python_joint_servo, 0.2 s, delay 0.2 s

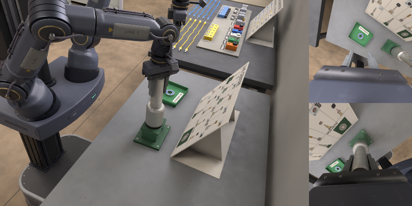R joints -20 43 19 74 -30 79 -97, 498 3 229, 0 0 -100, -61 -79 0, 41. L joints 11 15 16 81 -24 87 -151, 457 292 312, 0 0 -100, 37 -93 0, 43. Torso joints 482. Base. Camera 715 -659 747, -25 73 -64, 92 38 8
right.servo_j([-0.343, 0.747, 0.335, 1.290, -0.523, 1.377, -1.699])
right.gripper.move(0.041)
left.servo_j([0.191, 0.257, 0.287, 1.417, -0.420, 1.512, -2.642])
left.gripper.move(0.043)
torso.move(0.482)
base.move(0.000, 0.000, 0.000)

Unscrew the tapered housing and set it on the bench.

right.servo_j([-0.245, 0.780, 0.514, 1.283, -0.634, 1.426, -2.516])
right.gripper.move(0.031)
left.servo_j([0.191, 0.257, 0.287, 1.418, -0.420, 1.512, -2.641])
